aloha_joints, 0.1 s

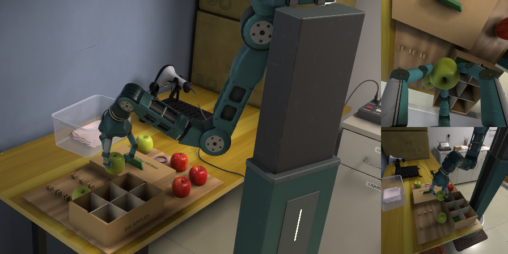R joints -54 9 110 -27 -87 -142, 348 280 883, 1 1 -100, -99 -16 -1, 56, tips 0 -36 152, 32 19 152, -31 18 152. Torso joints 712. Base. Camera -961 928 1714, 74 -52 -44, -54 -84 9
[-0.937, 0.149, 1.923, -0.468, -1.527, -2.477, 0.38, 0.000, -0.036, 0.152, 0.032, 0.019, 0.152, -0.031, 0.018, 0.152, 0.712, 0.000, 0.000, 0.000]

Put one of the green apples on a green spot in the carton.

[-1.011, 0.108, 1.980, -0.574, -1.652, -2.312, 0.28, 0.000, -0.023, 0.149, 0.018, 0.010, 0.148, -0.019, 0.010, 0.148, 0.712, 0.000, 0.000, 0.000]
